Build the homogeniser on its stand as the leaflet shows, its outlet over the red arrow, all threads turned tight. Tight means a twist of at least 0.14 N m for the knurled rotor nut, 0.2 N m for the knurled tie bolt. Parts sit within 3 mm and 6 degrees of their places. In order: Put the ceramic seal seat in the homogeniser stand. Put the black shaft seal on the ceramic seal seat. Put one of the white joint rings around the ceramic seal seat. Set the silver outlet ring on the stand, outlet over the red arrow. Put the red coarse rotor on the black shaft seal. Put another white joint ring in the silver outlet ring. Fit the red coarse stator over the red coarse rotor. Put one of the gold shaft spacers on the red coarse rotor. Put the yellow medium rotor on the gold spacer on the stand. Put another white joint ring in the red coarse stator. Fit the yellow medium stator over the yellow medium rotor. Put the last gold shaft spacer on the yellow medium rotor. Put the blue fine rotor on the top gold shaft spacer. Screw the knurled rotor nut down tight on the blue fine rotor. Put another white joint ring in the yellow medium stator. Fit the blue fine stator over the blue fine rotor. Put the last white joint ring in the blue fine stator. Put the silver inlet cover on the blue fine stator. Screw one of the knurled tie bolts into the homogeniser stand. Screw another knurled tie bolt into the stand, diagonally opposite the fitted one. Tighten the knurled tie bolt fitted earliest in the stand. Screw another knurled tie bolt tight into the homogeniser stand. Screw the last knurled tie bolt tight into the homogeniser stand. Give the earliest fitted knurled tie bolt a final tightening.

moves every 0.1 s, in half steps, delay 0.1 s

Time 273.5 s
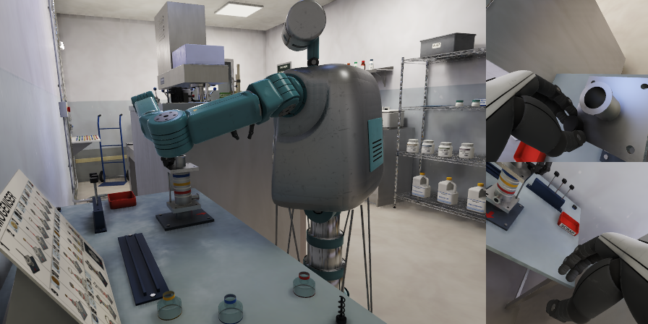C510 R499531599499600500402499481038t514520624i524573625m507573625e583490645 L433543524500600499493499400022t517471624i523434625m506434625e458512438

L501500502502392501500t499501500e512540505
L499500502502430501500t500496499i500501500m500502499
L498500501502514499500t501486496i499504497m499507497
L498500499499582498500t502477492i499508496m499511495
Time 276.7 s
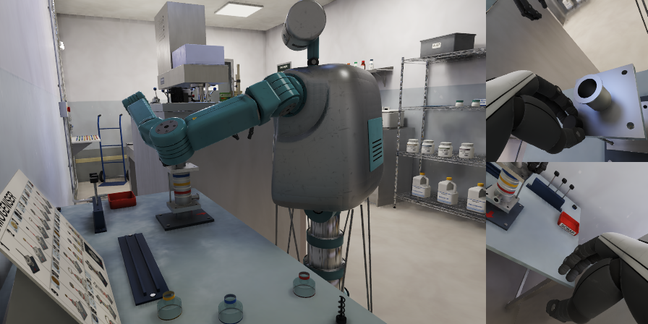C510 R499531599500600500402500481038t514520624i524573625m507573625e583490645 L433544523499600500443499418016t518467624i524436625m506436625e455518451

L501498502500478500500t500501500i500498500m500498500
L502500499500406500500m500498500
L503500497500380500500t499499499i500499500m500499500
L502498499500378500500
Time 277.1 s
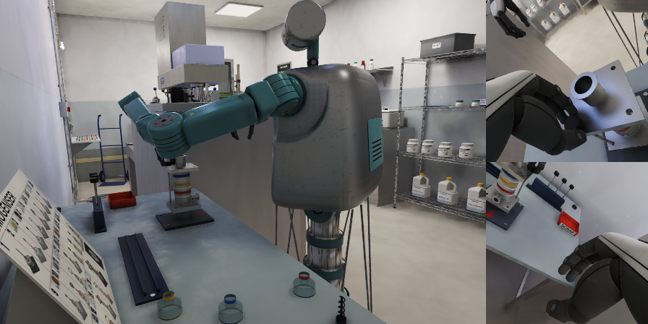C510 R499531599499600500402499481038t514520624i524573625m507573625e583490645 L433544524500600499453499412021t518471624i524434625m506434625e456515445

L501498502502382499500
L502500501502386501500t498501500i500503500m501504500e525504456
L504500501502386501500t498501500e519538495
L501498502502410499500i500504500m501504500
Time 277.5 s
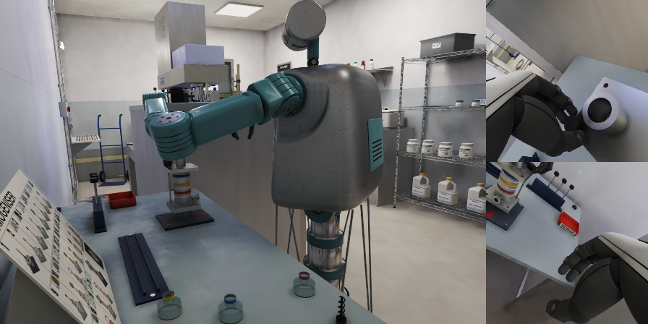C510 R499531599499600500402499481038t514520624i524573625m507573625e583490644 L434543524499600499534499406021t516471624i524435625m506435625e461517436

L498500501502492499500t500495499i499501500m500502499
L499502498500574500500t501485496i499505498m499507497
L499502496500612500500t502475492i498509497m499510495
L498500499499618498500i499511496m499511495
